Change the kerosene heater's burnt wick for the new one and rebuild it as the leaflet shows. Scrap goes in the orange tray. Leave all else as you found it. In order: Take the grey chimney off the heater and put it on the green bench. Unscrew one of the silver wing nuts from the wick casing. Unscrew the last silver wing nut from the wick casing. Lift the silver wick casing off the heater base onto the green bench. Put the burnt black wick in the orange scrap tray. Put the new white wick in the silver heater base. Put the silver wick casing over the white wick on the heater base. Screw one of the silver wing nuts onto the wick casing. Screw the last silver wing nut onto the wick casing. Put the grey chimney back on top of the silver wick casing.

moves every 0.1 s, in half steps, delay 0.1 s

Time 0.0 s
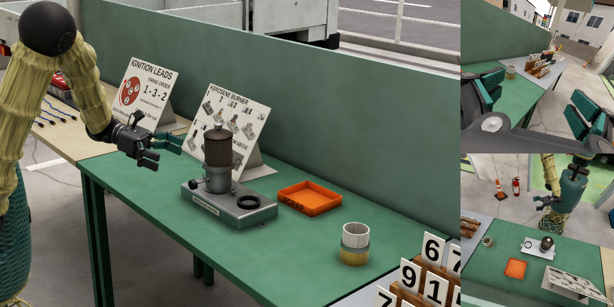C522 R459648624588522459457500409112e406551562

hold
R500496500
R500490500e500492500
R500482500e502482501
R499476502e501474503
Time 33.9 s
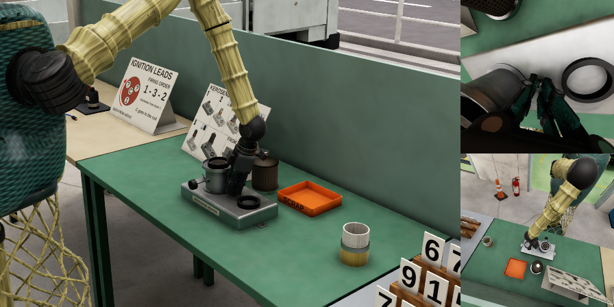C522 R502705692474595516521522405012e471539699

R499500502527400482500
R500498500527400484500
R500498500527400484500
R500498500527400482500
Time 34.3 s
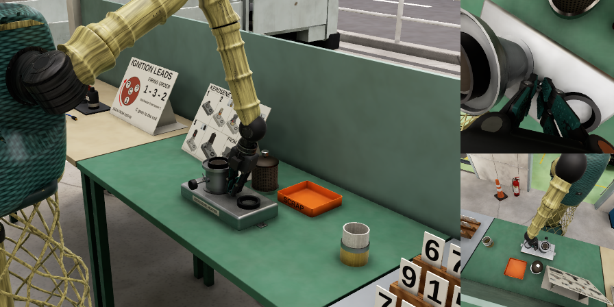C522 R502705693474595516581531451012e479535688

R500498500527400482500
R500498500527398482500
R500500500527398482500
R500500500527400482500
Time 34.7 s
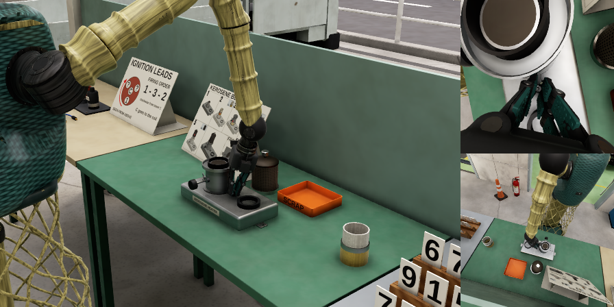C522 R502705693474595517594521526012e488533674

R500500500527400482500
R499498502526400481500
R499498502525400483500
R497498501527400484500
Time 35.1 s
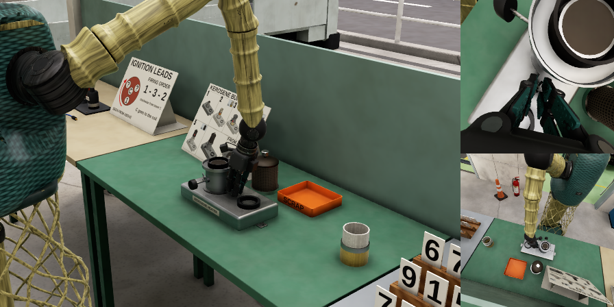C522 R502705693474595516543496590012e497533658

R498500499527400482500
R500500500527400482500
R500500500525400483500
R500500500526402481500
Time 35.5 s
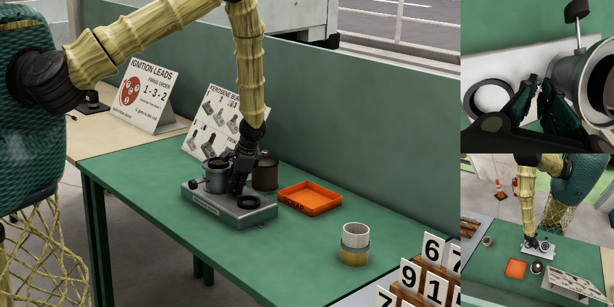C522 R502705693474595516468476592012e503536647

R498498499527402482500
R498498499527400482500
R498500499527400482500
R500500500525400483500
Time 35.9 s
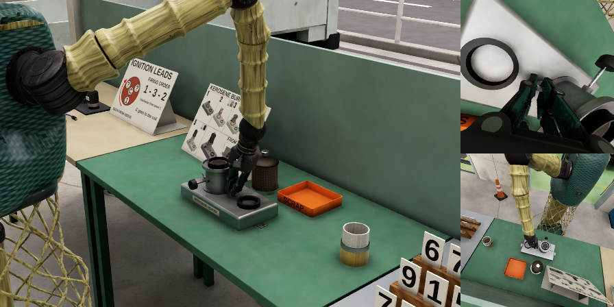C522 R502704693475595517417470547012e506538638

R500500500525400483500
R500500500527400482500
R500500500527402482500
R500500500527400482500
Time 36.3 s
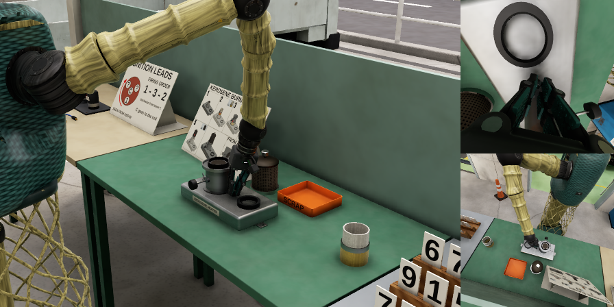C522 R502704693474595517406480472012e510543627

R497500501527400482500
R497500501527400482500
R498500499527400482500
R498500499527400482500
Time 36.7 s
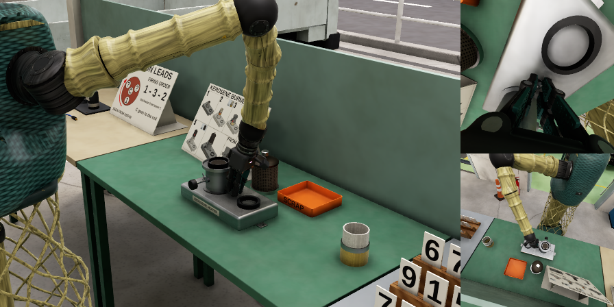C522 R503705693474595517459505409012e515553611

R498496499525410483500
R503484497513450492500
R506472496503492499500
R503476497497506501500
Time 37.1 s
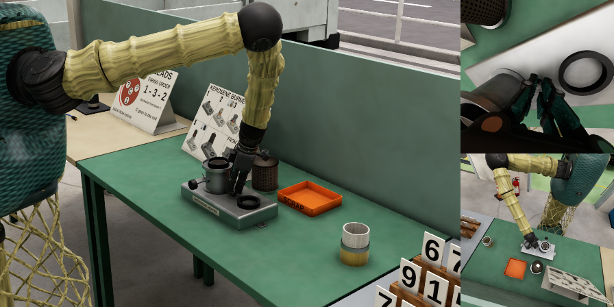C522 R503703692474595517499517401012e516558603

hold
hold
R499500502500502500500
hold
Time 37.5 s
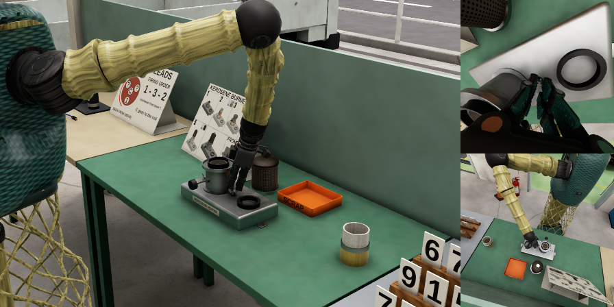C522 R504700692474595517496516401012e516556602

hold
hold
hold
R500500500489542507500
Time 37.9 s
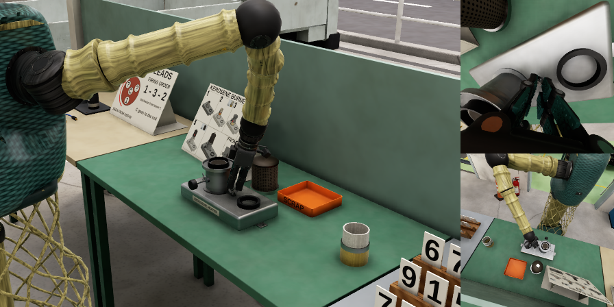C522 R503700692475595517496516401012e516556602

R500500500478584516500
R499498502473600518500
R497500501473602518500
R497498501473602518500
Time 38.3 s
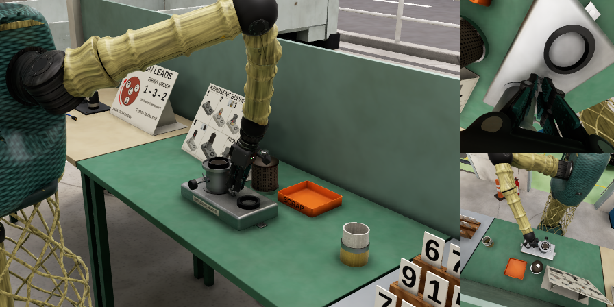C522 R504701692474595517441498420012e514549610

R500498500473602518500
R500500500473602518500
R498500499473600518500
R497498501473600518500
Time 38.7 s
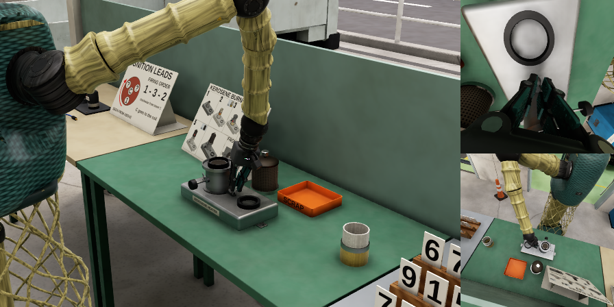C522 R503701692474595517403475495012e509539626

R499498502473600518500
R500500500473602518500
R500500500473602518500
R497498501473600518500
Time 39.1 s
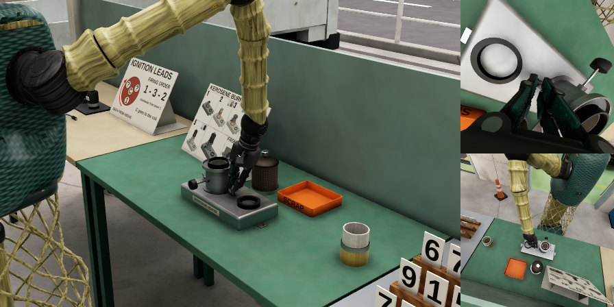C522 R504701692474595517433470567012e504534638

R497498501473600518500
R498500499473600518500
R500500500473600516500
R500500500473600516500
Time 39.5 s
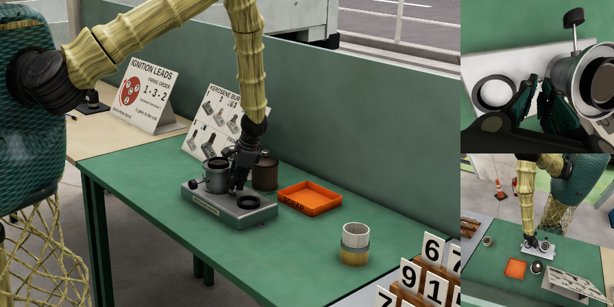C522 R504700692474595517502483599012e499531650

R497500501473602518500
R497500501473602518500
R500500500473600518500
R500498500474600519500
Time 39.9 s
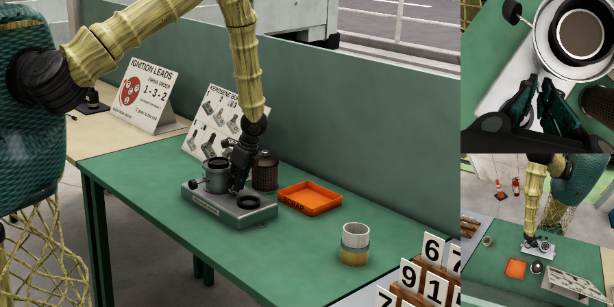C522 R504701692474595516571507570012e492529663

R497498501475600517500
R498500499473602516500e464502562
R497500501473602518500
R497500501473600518500
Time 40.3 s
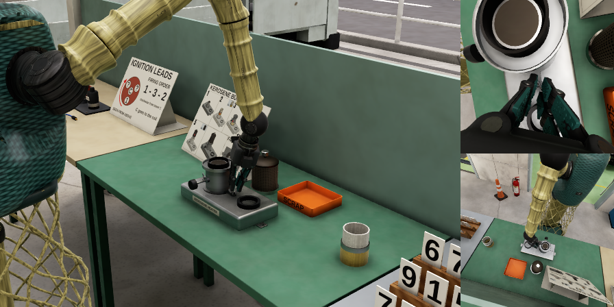C522 R504700692475595517597524509012e487529672

R500500500473600518500
R500500500474602519500
R497500501474602519500
R497500501473600518500
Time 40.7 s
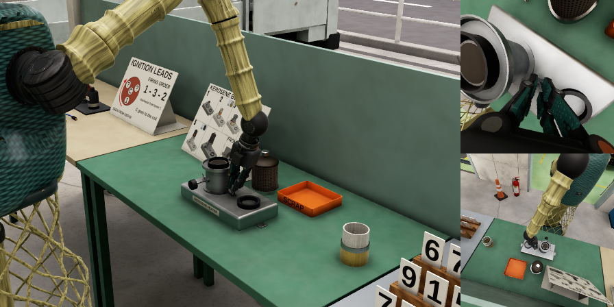C522 R503701692474595517564530429012e475533690

R499500502473600518500
R498500499473602518500
R498502499475594517500e463524546
R495516502484558509500
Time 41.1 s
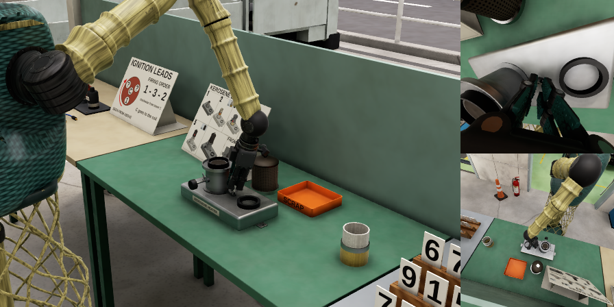C522 R503701692474595517495516401012e467538701

R492528506493522502500
R494520504
hold
hold
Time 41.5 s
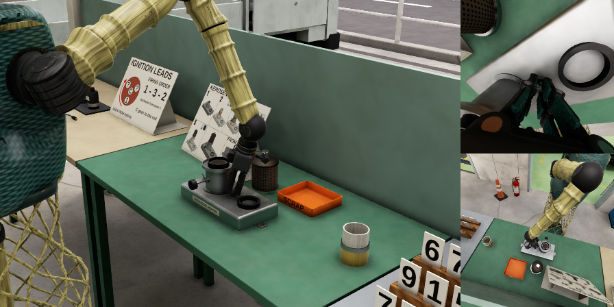C522 R503704693475595517485513402012e467541703

hold
R499500502511456493500
R500500500522414486500
R500500500527398482500
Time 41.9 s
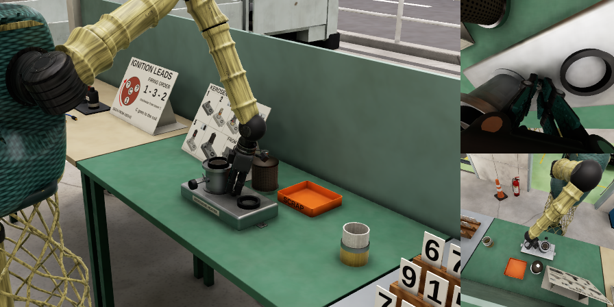C522 R502704692474595516516521404012e470539700

R500500500527398482500e539476450
R500500500527398482500
R499498502527398482500
R500498500527398482500
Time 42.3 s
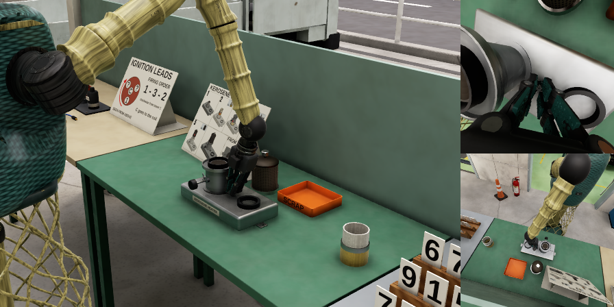C522 R502705693475595516580530448012e479535688

R500498500527398482500
R500498500527398482500
R500498500527398482500
R500500500527398482500
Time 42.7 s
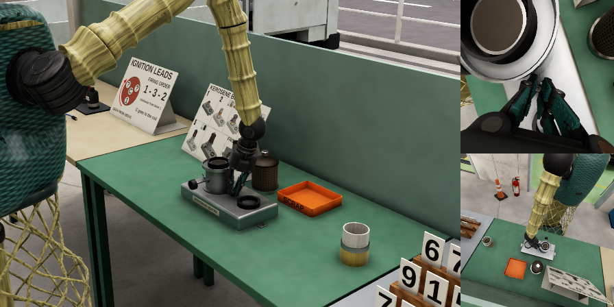C522 R502704693475595517596523514012e486533677

R500500500527398482500
R500500500526398481500
R499498502526398481500
R497498501527398484500
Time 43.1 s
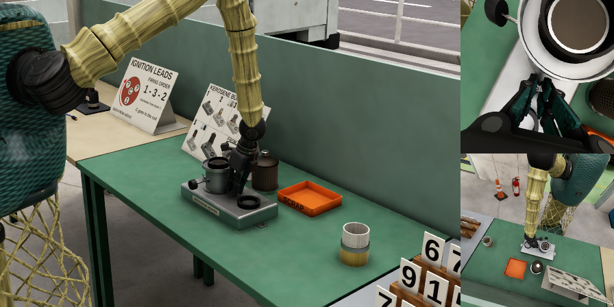C522 R503705692475595517560502580012e494533663

R497498501527398484500
R500500500527400482500
R500500500527400482500
R498500499527398482500
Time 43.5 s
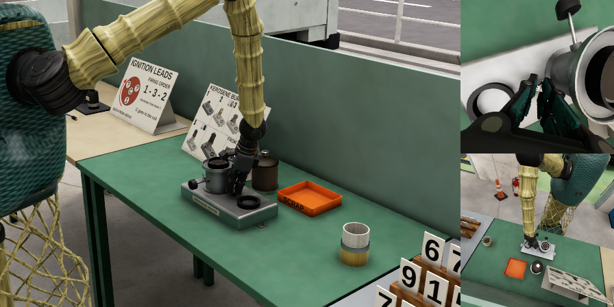C522 R502704693474595517478477595012e502535648

R498500499527398482500
R498498499527400482500
R500498500526400481500
R500500500526398481500
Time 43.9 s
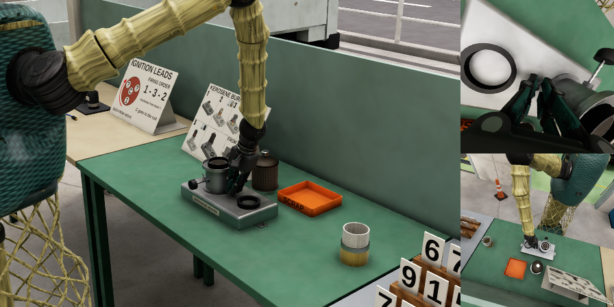C522 R502704693474595517423469555012e505537640

R500498500525406483500
R503484497
R508472494503492499500
R505476498497508501500
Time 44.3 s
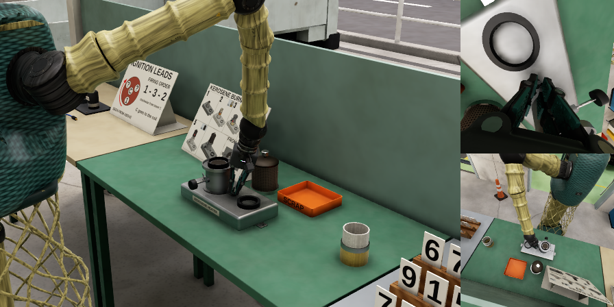C522 R503702692474595517404473506012e508540631

hold
hold
R500500500500500500500
hold
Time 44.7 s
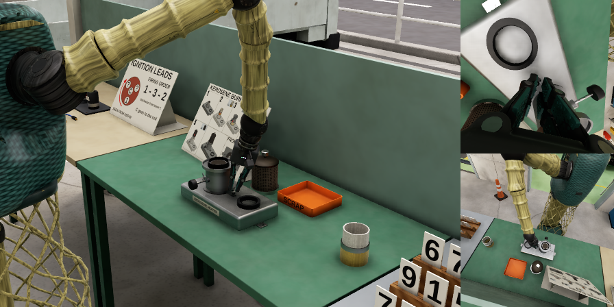C522 R504700692474595517404473509012e507537630

hold
R497498501489542507500
R497500501478586516500
R499500502473604518500
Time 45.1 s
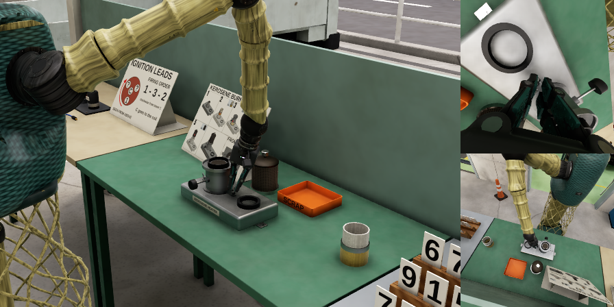C522 R503700692474595517409470530012e507537631

R499500502473604518500
R500498500473602518500
R498498499473602518500
R497500501473602518500
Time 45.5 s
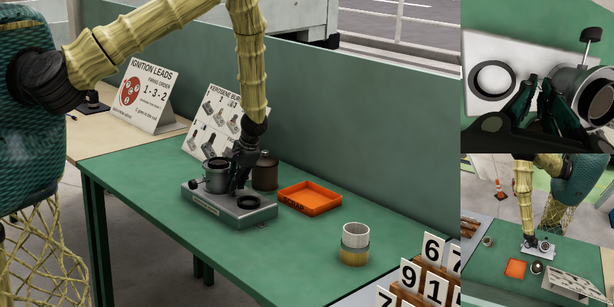C522 R504700692474595517462474589012e502532643

R498500499473602518500
R500500500473602518500
R500500500473604518500
R497500501473604518500
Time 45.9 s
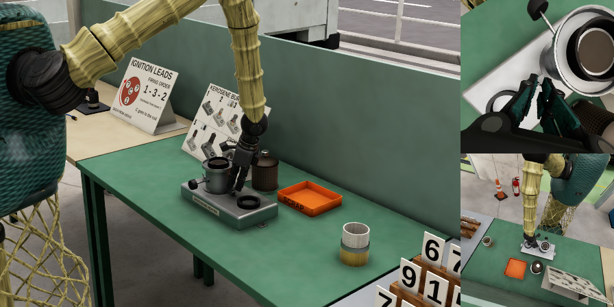C522 R504700692474595517548497588012e495529658

R497500501473602518500
R498498499473602518500
R500498500473602518500
R499500502474602519500
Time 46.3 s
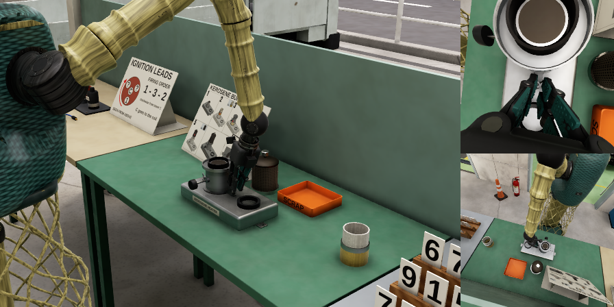C522 R504700692474595517594521528012e487529673

R497504501475596517500
R495516502484560509500e477518549
R492526506e498524523
R492522504500502500500e507516505
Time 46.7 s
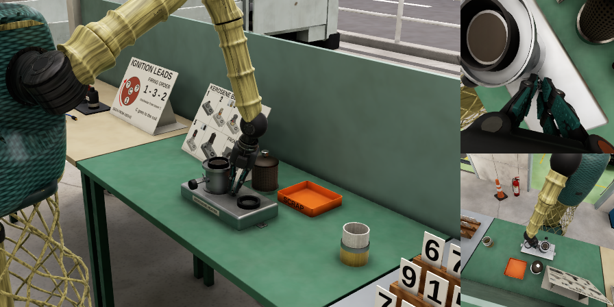C522 R503703693474595517594529481012e482533682

R498508499500500500500e504506499
Re503502497
hold
R499498502503492499500
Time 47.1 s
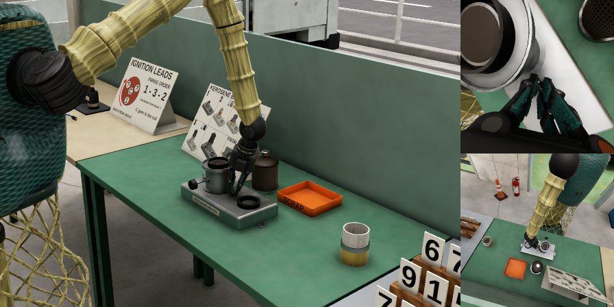C522 R502705692474595517594529481012e483534682

R500498500511458493500
R500498500520420486500
R500500500526402481500
R500500500527400482500
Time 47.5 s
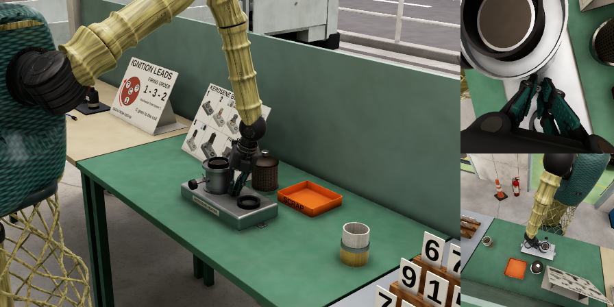C522 R502704692474595516595522522012e486533677

R500500500527400482500
R499498502527400482500
R499498502527400484500
R497498501525400483500
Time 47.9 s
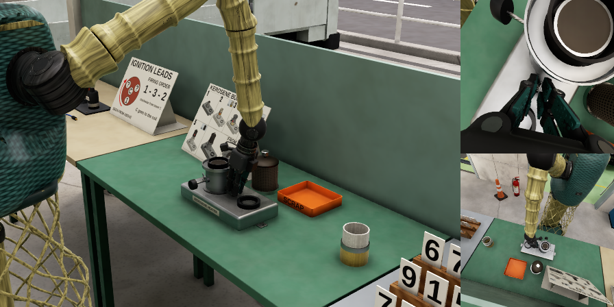C522 R502704693474595517547497588012e496533659

R497500501526400481500
R498500499527400482500
R500498500527400484500
R500498500527400484500
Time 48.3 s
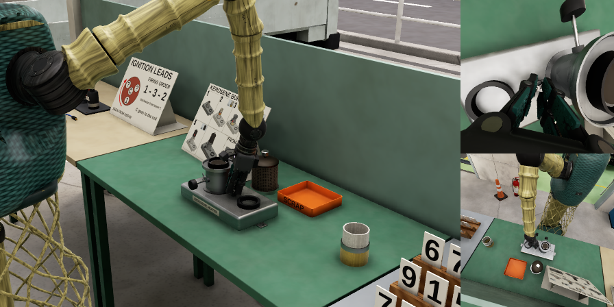C522 R502704693475595517482478596012e500534651

R500500500527400482500
R498500499527400482500
R498498499527400482500
R500500500527400482500
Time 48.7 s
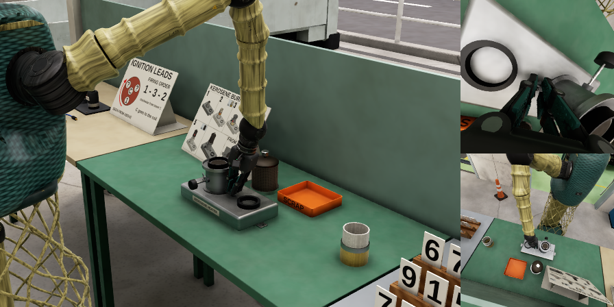C522 R502704693474595517415469542012e506538637

R500500500526400481500
R500500500526400481500
R499498502527400484500
R500500500527400484500
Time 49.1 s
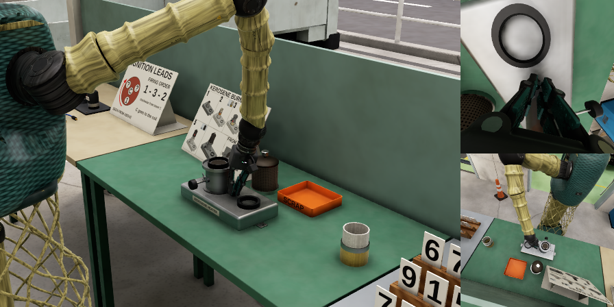C522 R502704693474595516408481467012e511543626

R500500500527400482500
R500500500525408483500
R497500501517442489500
hold
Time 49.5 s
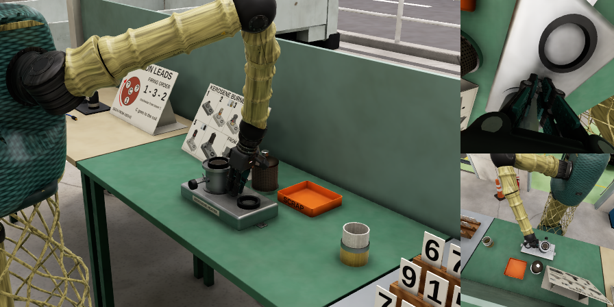C522 R503704693474595516442498418012e514549617

hold
R497498501500500500488
hold
hold
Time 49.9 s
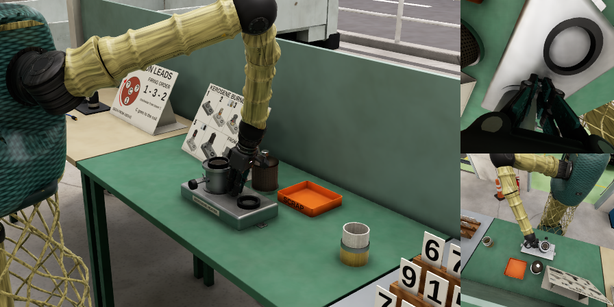C522 R502704693475595517446500416004e514550615

R500500500
hold
hold
R498496499
R498492499
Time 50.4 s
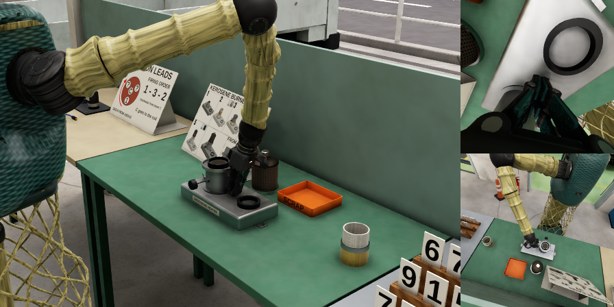C522 R502704693474595517445500416002e514550615

hold
hold
hold
hold
R501486503500502500500
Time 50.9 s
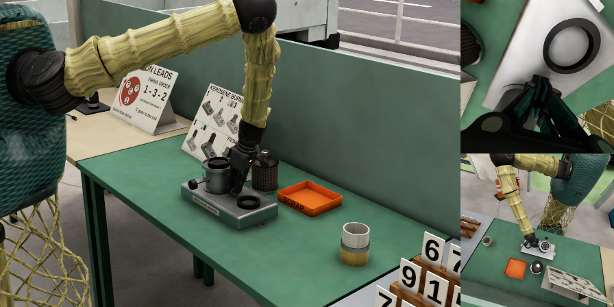C522 R502703693475595517445500416002e514549614

R506476506
R523484514500506500500
R536500523500510500500
R536518523500508500500
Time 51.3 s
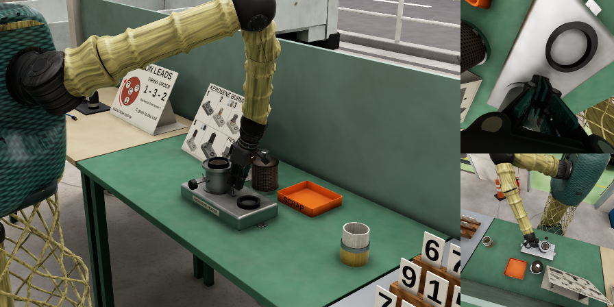C522 R505700694475595518443500418002e513548613

R526528517500506500500
R512526508
R501518503501502498514
hold
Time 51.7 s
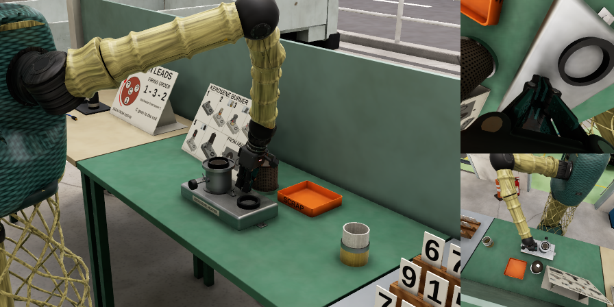C522 R511705698475595518440500420002e515553616

R498502499
hold
hold
hold
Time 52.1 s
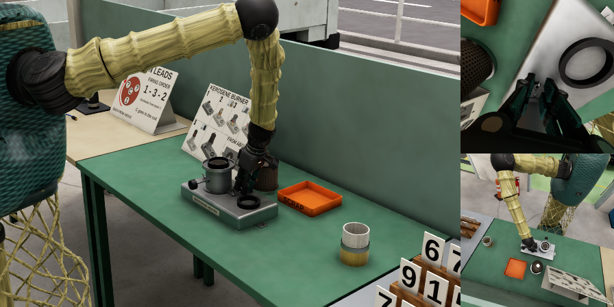C522 R511706697476595519439500421020e515554617

hold
R503478499
R506454496
R506426496498500499500
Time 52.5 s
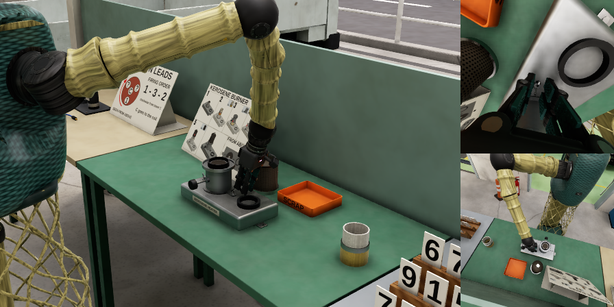C522 R511702697476595519439500421020e514551614

R501408498495502496500
R488398511491504490500
R473396522488506487500
R464398530484508484500
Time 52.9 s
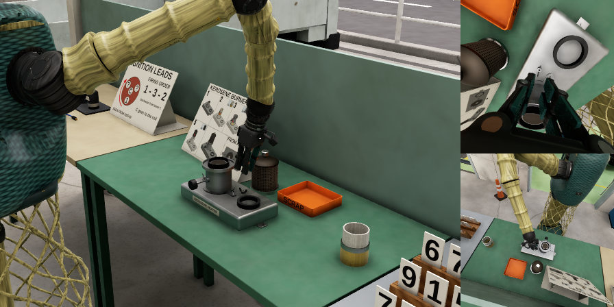C522 R509682699482597515437500422020e506531617

R459402532484510484500
R451410538484510484500
R442424545484508484500
R435448554484508484500
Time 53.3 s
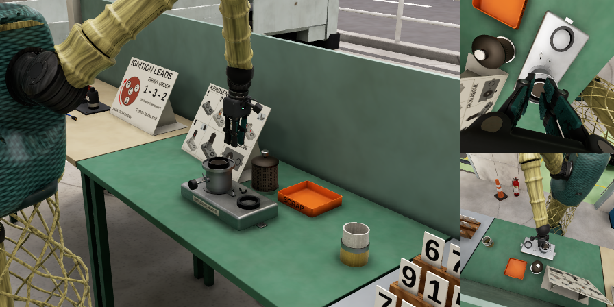C522 R500663706495600505432500427020e486507635

R428476560484508484500e404448623
R427510559487508483500e425482624
R430540556487510483506e447512621
R441566547487510483500e463538620
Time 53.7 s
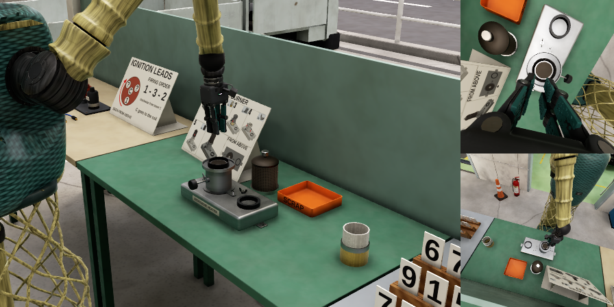C522 R486662717506600496428501431020e472501655

R450582542489508482500e469556620
R455592537489508482500e452560632
R462594529491508484500
R471590522492506487500
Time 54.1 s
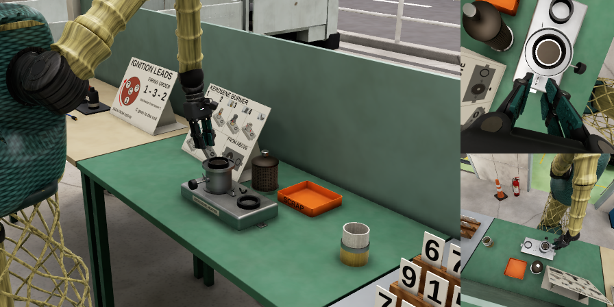C522 R475682726520597484423505436026e459515690

R483580513496504488500
R497562503498502493500
R503542497499502497500
R504520495
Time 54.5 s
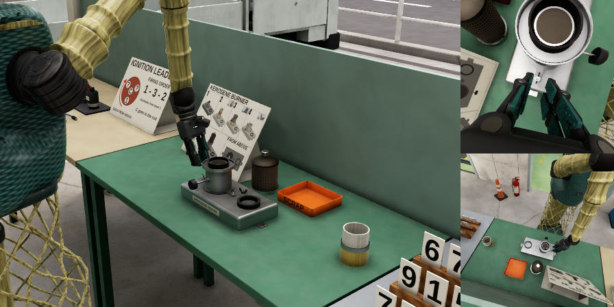C522 R473695728525595481422508438026e451524704

hold
hold
hold
hold
